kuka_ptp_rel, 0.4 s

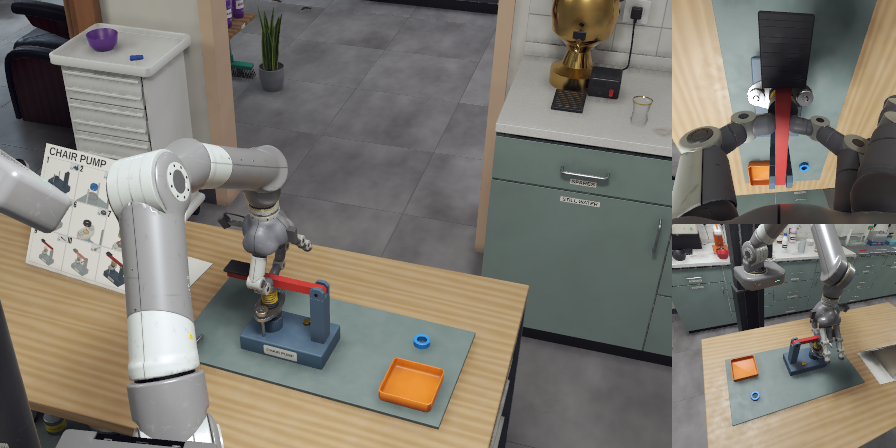R joints -24 37 -34 89 5 66 -20, 677 -6 170, 7 -2 -100, 97 -24 7, 10, tips 0 -20 157, 30 120 161, 0 13 159, -30 120 161. Torso joints 817. Camera -760 -340 1285, 83 11 -55, 13 -99 -1

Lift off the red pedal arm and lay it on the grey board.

PTP_REL {A1 -0.23, A2 -2.70, A3 -0.83, A4 -0.75, A5 -2.92, A6 3.73, A7 -0.59}
GRIP(0.0)
SET_thumb({thumb_x 0.0, thumb_y 2.7, thumb_z -0.7})
SET_index({index_x 0.0, index_y -9.6, index_z 6.0})
SET_middle({middle_x 0.0, middle_y -1.3, middle_z -0.4})
SET_ring({ring_x 0.0, ring_y -9.6, ring_z 6.0})
